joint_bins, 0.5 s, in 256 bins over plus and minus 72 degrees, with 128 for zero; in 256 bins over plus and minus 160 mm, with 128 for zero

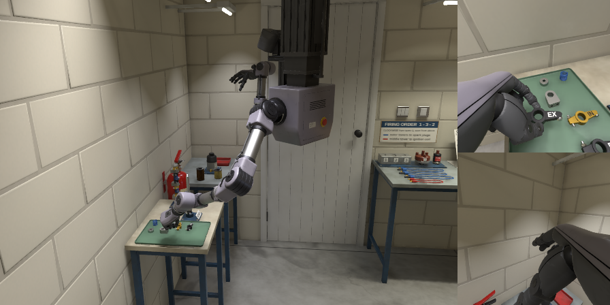R joints 61 -20 117 -5 -110 27, 579 -122 691, 45 50 -74, 89 -24 38, 96, tips 15 -12 123, 26 105 124, 5 106 125, -16 106 122, -40 102 103. L joints -29 45 91 24 -24 74, 359 535 77, 27 -37 -89, -69 -72 9, 10, tips 13 -28 124, 22 -64 126, 5 -44 68, -11 -40 60, -27 -38 55. Torso joints 681. Base. Camera -1016 1383 912, 71 -64 -28, -67 -74 -2

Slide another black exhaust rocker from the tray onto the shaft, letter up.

128 128 128 128 128 128 255 128 128 128 128 128 128 128 128 128 128 128 128 128 128 128 127 146 156 120 102 159 0 129 129 128 128 126 129 128 127 125 128 127 126 128 127 125 128 128 128 128
